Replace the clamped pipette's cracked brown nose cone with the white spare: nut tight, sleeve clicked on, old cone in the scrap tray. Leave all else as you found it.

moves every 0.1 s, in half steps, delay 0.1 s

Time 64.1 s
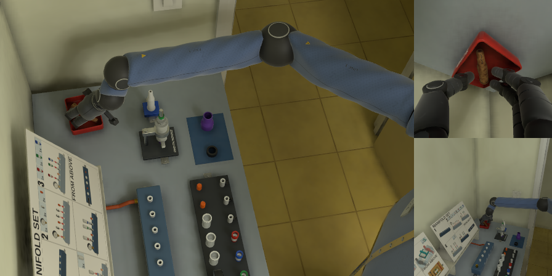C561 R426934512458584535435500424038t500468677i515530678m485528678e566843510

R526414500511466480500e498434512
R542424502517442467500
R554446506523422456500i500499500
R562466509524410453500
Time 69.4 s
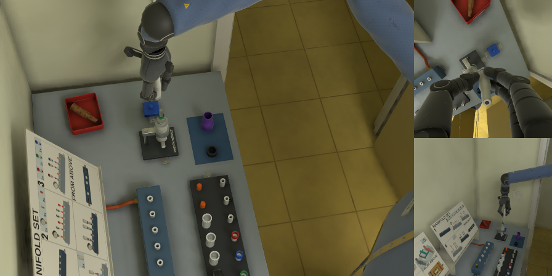C561 R484885499500600503540497592008t500482676i515510677m485517678e586769521

R516494450e492472475
R509500470e493484483
R504498488t500508497i500496498m500491497
R502496495
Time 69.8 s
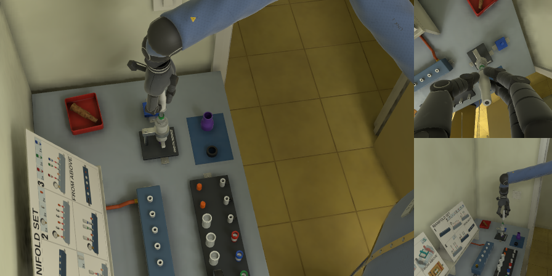C561 R487883488501600504538496592008t500482676i515510677m485517678e586763517

hold
hold
hold
R498512496500500496500
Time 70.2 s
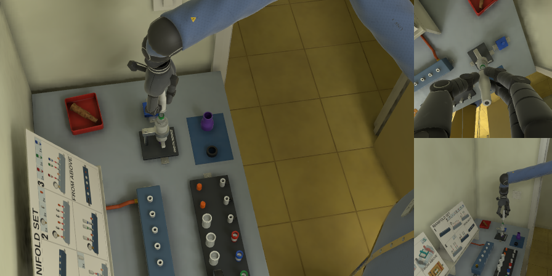C561 R487883488501600503538497592009t500482676i515510677m485517678e586763517

R497530497500500494500
R497540497500500494500
R499540498
R502538499
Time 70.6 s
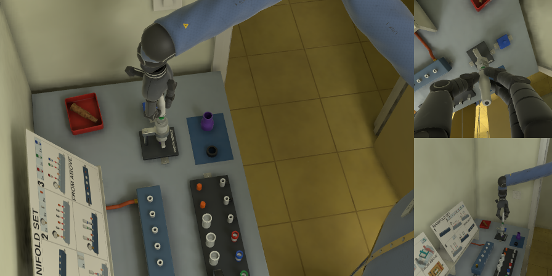C561 R487890488505600503538495592009t500482676i515510677m485517678e582766515

R502534499501500502500
R501530497
R502528495
R501516497
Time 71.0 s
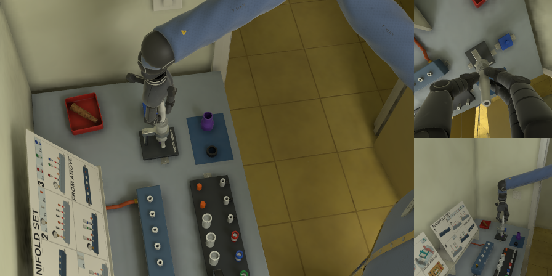C561 R487898488505600503538495592009t500482676i515510677m485517678e580771516

hold
Rt500509497m500489496
R501502497t500511496i500494498m500488495
Rt500509497i500495498m500491496
R501500497t500503499i500498499m500497499
R501498497t500499500i500501500m500501500
Rt500498500i500502500m500502500
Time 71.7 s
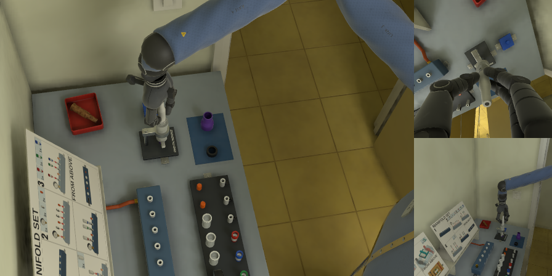C561 R487899488505600503538495592010t500482676i515510677m485518678e580772517

Rt500497500i500503500m500503500
Rt500496500i500505500m500504500
R503492497t500487500i500519500m500512500
R503468497t500487501i500521501m500513501
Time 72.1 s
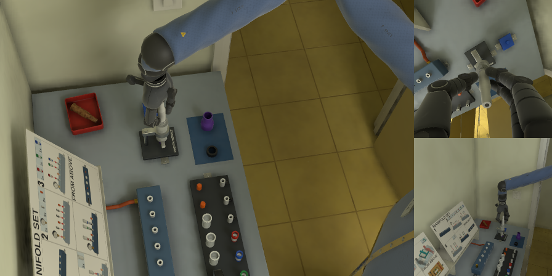C561 R487899488505600503538495592018t500477676i515515677m485522678e580772517

R503442497i500515501m500510500
R502416495
R510404494
R543422489500502500500t500499500i500501500e539454510
